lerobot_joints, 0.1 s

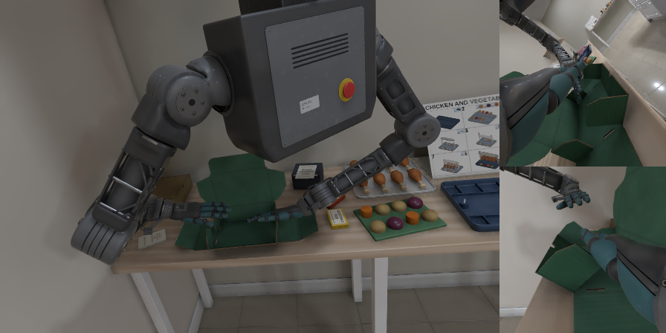R joints -22 34 -49 100 -48 8 87, 187 17 12, -7 66 -75, 81 47 34, 30, tips 55 104 74, 27 144 97, 4 154 102, -18 145 97. L joints 8 45 -36 90 106 -82 -125, 324 184 81, -2 -48 -88, 63 68 -38, 30, tips 57 -103 74, 27 -143 97, 4 -153 102, -17 -145 97. Torso joints 627. Base. Camera -523 441 680, 79 -44 -42, -55 -82 -18
{"right_j1.pos": -21.8, "right_j2.pos": 33.5, "right_j3.pos": -48.9, "right_j4.pos": 100.4, "right_j5.pos": -47.6, "right_j6.pos": 8.2, "right_j7.pos": 86.5, "right_grip.pos": 31, "right_thumb_x.pos": 55.3, "right_thumb_y.pos": 103.6, "right_thumb_z.pos": 74.3, "right_index_x.pos": 27.0, "right_index_y.pos": 143.6, "right_index_z.pos": 97.0, "right_middle_x.pos": 4.0, "right_middle_y.pos": 153.5, "right_middle_z.pos": 101.8, "right_ring_x.pos": -17.5, "right_ring_y.pos": 144.8, "right_ring_z.pos": 96.8, "left_j1.pos": 8.3, "left_j2.pos": 44.7, "left_j3.pos": -36.3, "left_j4.pos": 89.5, "left_j5.pos": 105.7, "left_j6.pos": -82.2, "left_j7.pos": -124.9, "left_grip.pos": 31, "left_thumb_x.pos": 56.5, "left_thumb_y.pos": -103.4, "left_thumb_z.pos": 74.0, "left_index_x.pos": 26.5, "left_index_y.pos": -143.2, "left_index_z.pos": 97.2, "left_middle_x.pos": 4.5, "left_middle_y.pos": -153.2, "left_middle_z.pos": 101.7, "left_ring_x.pos": -17.5, "left_ring_y.pos": -144.7, "left_ring_z.pos": 97.5, "t1.pos": 627.3, "forward.pos": 0.0, "left.pos": 0.0, "turn_left.pos": 0.0}

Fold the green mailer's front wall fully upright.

{"right_j1.pos": -21.6, "right_j2.pos": 33.4, "right_j3.pos": -48.7, "right_j4.pos": 99.8, "right_j5.pos": -47.3, "right_j6.pos": 8.9, "right_j7.pos": 86.8, "right_grip.pos": 31, "right_thumb_x.pos": 55.3, "right_thumb_y.pos": 103.7, "right_thumb_z.pos": 74.2, "right_index_x.pos": 27.1, "right_index_y.pos": 143.2, "right_index_z.pos": 97.1, "right_middle_x.pos": 4.0, "right_middle_y.pos": 153.6, "right_middle_z.pos": 101.7, "right_ring_x.pos": -17.6, "right_ring_y.pos": 144.3, "right_ring_z.pos": 97.2, "left_j1.pos": 9.6, "left_j2.pos": 40.0, "left_j3.pos": -37.8, "left_j4.pos": 82.6, "left_j5.pos": 104.6, "left_j6.pos": -83.4, "left_j7.pos": -133.1, "left_grip.pos": 30, "left_thumb_x.pos": 55.5, "left_thumb_y.pos": -103.8, "left_thumb_z.pos": 73.8, "left_index_x.pos": 26.7, "left_index_y.pos": -143.4, "left_index_z.pos": 97.1, "left_middle_x.pos": 4.4, "left_middle_y.pos": -153.2, "left_middle_z.pos": 102.3, "left_ring_x.pos": -17.2, "left_ring_y.pos": -144.4, "left_ring_z.pos": 98.1, "t1.pos": 627.2, "forward.pos": 0.1, "left.pos": 0.0, "turn_left.pos": 0.0}
